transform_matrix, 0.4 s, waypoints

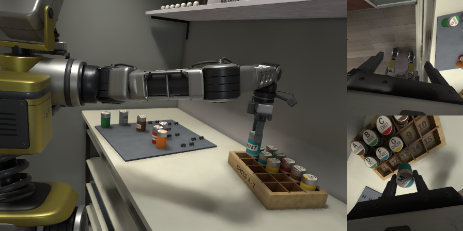R 92 -686 164, 0 0 -100, -96 28 0, 42. L 402 37 272, 0 0 -100, 0 -100 0, 110. Base. Camera -685 -275 444, 95 -16 -27, -14 -99 10
right matrix: -0.278 -0.960 0.003 0.092 -0.960 0.278 0.003 -0.686 -0.004 -0.002 -1.000 0.164; gripper: 0.042
left matrix: 1.000 0.000 0.000 0.402 0.000 -1.000 -0.001 0.037 0.000 0.001 -1.000 0.272; gripper: 0.110
base: 0.000 0.000 0.000

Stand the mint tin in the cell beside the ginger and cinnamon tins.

right matrix: -0.670 -0.742 -0.001 0.027 -0.742 0.670 -0.003 -0.766 0.003 -0.001 -1.000 0.165; gripper: 0.036
left matrix: 1.000 0.001 0.000 0.402 0.001 -1.000 -0.001 0.037 0.000 0.001 -1.000 0.272
